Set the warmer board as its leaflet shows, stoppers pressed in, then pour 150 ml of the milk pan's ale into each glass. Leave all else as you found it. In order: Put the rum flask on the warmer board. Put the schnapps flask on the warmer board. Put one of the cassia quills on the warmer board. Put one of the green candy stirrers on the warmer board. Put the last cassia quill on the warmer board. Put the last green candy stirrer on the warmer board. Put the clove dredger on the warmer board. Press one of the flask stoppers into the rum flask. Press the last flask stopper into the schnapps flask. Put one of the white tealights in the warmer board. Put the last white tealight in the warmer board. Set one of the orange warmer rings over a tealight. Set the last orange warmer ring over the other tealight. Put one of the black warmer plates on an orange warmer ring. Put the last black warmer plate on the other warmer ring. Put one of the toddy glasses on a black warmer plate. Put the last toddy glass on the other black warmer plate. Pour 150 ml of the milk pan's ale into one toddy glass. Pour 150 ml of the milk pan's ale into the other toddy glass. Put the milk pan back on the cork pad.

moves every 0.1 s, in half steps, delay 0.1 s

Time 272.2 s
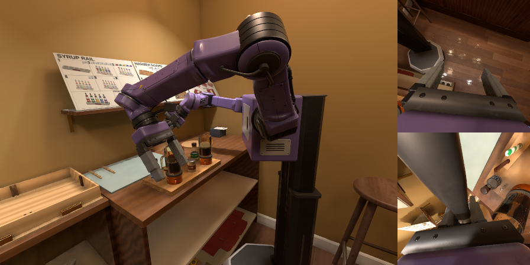C513 R448543458426566489567574490028e511509545 L480545356548583472449500414088e528476338

hold
hold
hold
hold
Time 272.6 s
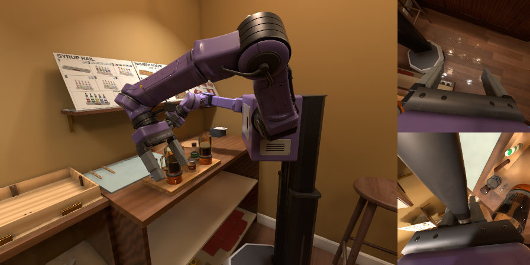C513 R448543458426566489567574490028e511509545 L480545356548583472449500414088e528476338

hold
R501496506497500499500
R499496513
R498496529495502498500
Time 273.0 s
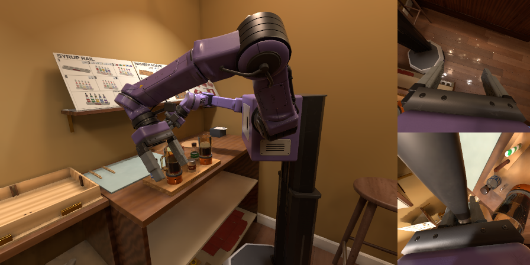C513 R448543458426566489567573490028e511509545 L480545356548583472449500414088e528476338

R499498547492504497500e523510536
R504502566488506492500e535516554
R509508584487506491500e548524566
R515514596485506487500e561526576
